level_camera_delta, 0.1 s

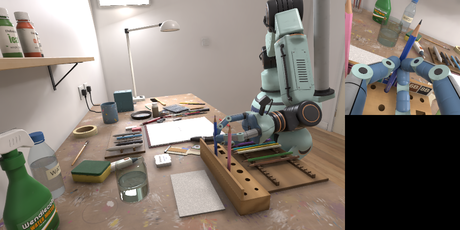R 111 223 480, -98 11 -19, -17 13 98, 3, tips 0 -12 149, 6 3 146, -7 5 147. Base. Camera 328, -2 30 95, 100 7 0

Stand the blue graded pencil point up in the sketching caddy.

R500500500500500500508t500495499i504502500m496502500 B500500500
